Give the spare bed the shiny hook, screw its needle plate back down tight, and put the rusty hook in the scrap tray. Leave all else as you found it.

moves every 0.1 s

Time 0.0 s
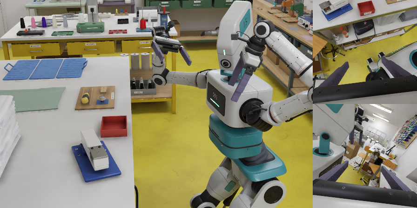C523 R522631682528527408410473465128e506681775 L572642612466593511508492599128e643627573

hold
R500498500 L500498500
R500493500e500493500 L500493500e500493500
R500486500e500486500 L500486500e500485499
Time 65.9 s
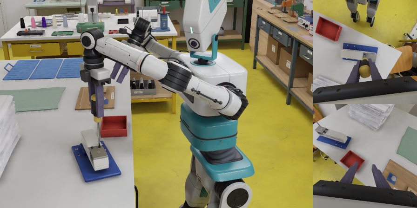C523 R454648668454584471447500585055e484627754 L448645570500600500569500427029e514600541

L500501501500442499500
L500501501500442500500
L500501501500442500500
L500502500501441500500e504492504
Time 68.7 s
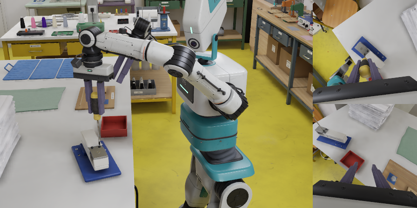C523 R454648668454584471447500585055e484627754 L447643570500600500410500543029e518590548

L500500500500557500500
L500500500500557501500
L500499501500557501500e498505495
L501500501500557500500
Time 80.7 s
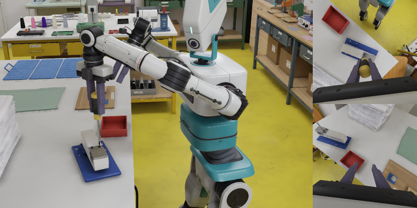C523 R454648668454584471447500585055e484627754 L448643570500600500572500431028e514600542

L500500499500558500500
L500500500500553500500
L500504499500533500500
L500507500500508500500
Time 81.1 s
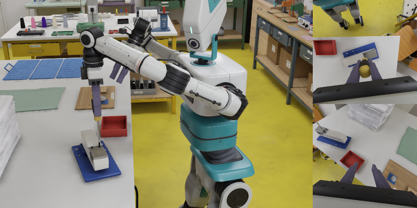C523 R454648668454584471447500585055e484627754 L448644569500600500519500402029e513602541

L500505500500478500500
L500502500500454499500e503493503
L500502501500443499500
L500502501500441499500
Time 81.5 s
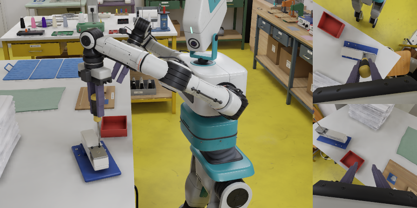C523 R454648668454584471447500585055e484627754 L448644570500600500569500428029e514600541

L501502501500442500500
L500502501500442500500e504492503
L500502501500442499500
L499502501500442499500
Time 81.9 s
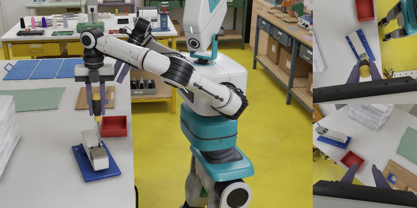C523 R454648668454584471447500585055e484627754 L448644570500600500598500518029e516597542

L500502501500442499500e504492506
L500502500501442500500
L500502500501442500500
L499502500500442499500
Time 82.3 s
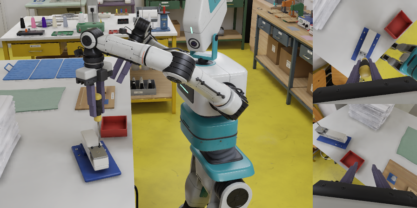C523 R454648668454584471447500585055e484627754 L448644570499600500549500587029e517593544

L499502501500442499500
L499502500500441499500
L500502500500441500500
L500502500500442500500
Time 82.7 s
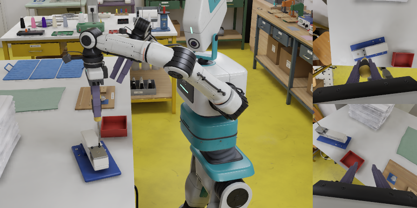C523 R454648668454584471447500585055e484627754 L448644570499600500464500593029e518591547

L500502500500442499500e504491509
L499502499501442499500
L500502499500442500500e501497503
L500502500500442500500
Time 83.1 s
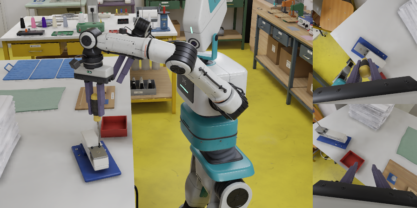C523 R454648668454584471447500585055e484627754 L448644570500600500409500542029e519588550

L500502499500442500500e501500500
L500502500500446499500e499502499
L500502500500466499500
L500502500500488500500
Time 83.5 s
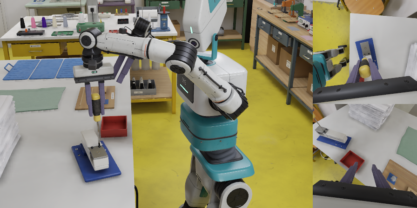C523 R454648668454584471447500585055e484627754 L448644569500600500405500470029e519588550

hold
hold
L500498500500504500500
L500494500500512500500
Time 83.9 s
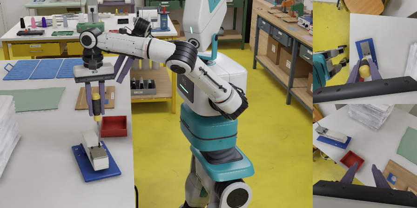C523 R454648668454584471447500585055e484627754 L448644569500600499404500474028e520587550

L500494500500530500500
L499497501500548500500
L499500501500556500500
L499500501500557500500
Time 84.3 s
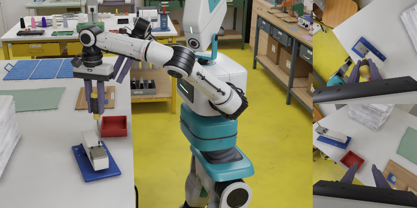C523 R454648668454584471447500585055e484627754 L447643570500600500410500543028e518590548

L500499500500557500500
L500500501500557500500e497506496
L501500501500557500500
L501500501500557500500
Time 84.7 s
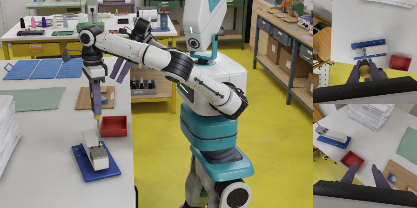C523 R454648668454584471447500585055e484627754 L448643570500600500474500596028e516594546

L501500500500557500500
L501500500500558500500
L501500501500558501500
L501500500500557500500e499505497
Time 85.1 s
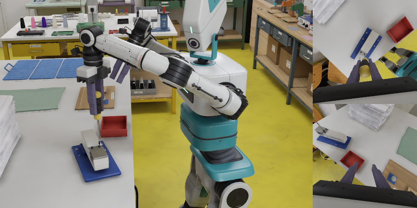C523 R454648668454584471447500585055e484627754 L448643570500600500557500582028e515597543

L501499500500557500500
L501500500500557500500
L501500499499557500500
L500500499499558500500
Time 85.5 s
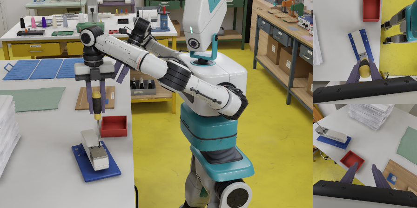C523 R454648668454584471447500585055e484627754 L448643570500600500599500511028e514600542

L500500500500558500500e501499501
L500500500500557500500
L501499499500557500500e500500500
L501500499499558500500e501497500
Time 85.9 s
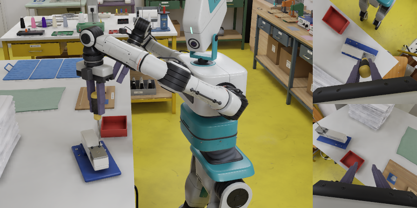C523 R454648668454584471447500585055e484627754 L448643570500600500572500431028e514600542

L500499499499557500500
L500500500500553500500
L499505499500534500500
L499508499500508500500
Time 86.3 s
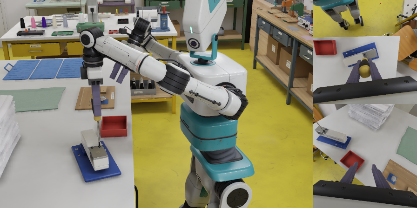C523 R454648668454584471447500585055e484627754 L448644569500600500519500402029e513602541

L500505501500477500500e503496500
L501502501500454500500e504492502
L501502501500444499500
L500501501500442499500
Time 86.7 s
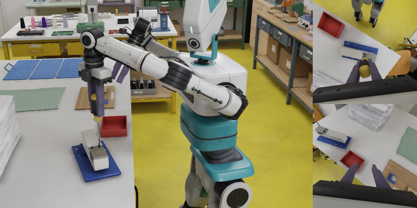C523 R454648668454584471447500585055e484627754 L448644570500600500576500435029e514600541

L500502501500441499500
L500502501500441500500e504492504
L500502501500442500500
L500502500501442499500
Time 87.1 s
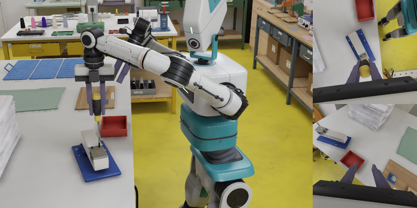C523 R454648668454584471447500585055e484627754 L448644570499600499598501517029e516597543

L499502500501441499500e504492505
L500502501500441499500
L500502501500442500500
L500502500500442500500
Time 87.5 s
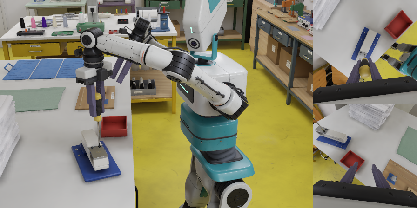C523 R454648668454584471447500585055e484627754 L448644570499600499549501587029e517593545

L499502500501442499500
L499502500501442499500
L499502500500442500500
L500502500500442500500
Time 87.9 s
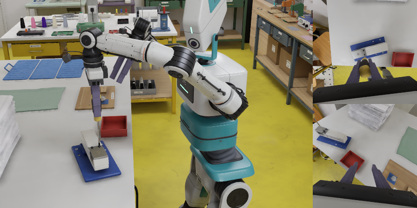C523 R454648668454584471447500585055e484627754 L448644570500600500475500597029e518590547

L499502500500442500500e504492508
L499502499501442499500
L500502499501441500500e501497503
L500502500500441500500
